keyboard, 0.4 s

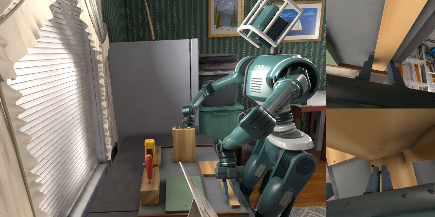R 123 525 1238, -5 89 -45, -99 0 10, 6. L 253 579 836, 0 87 -50, 100 0 0, 33. Base. Camera 1351, -1 23 97, 100 4 0

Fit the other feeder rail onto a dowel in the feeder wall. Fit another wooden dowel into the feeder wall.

R> d20 f19 s17 x6 L> x33
